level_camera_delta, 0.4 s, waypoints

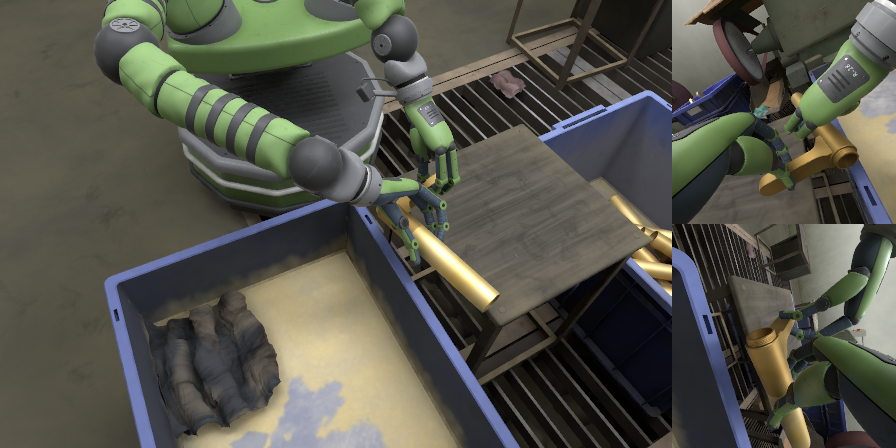R 145 716 483, 47 75 -47, 70 1 72, 41, tips 14 17 148, 24 72 144, 7 75 145. L 157 703 616, 1 99 -15, -66 12 75, 12, tips 14 -35 146, 22 -62 144, 6 -62 144. Camera 1271, 0 80 60, 100 0 0

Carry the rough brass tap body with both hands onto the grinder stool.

R616519579498494497485t504530498i496477492m499485495 L605522579500493499488t505469494i498522492m499516492
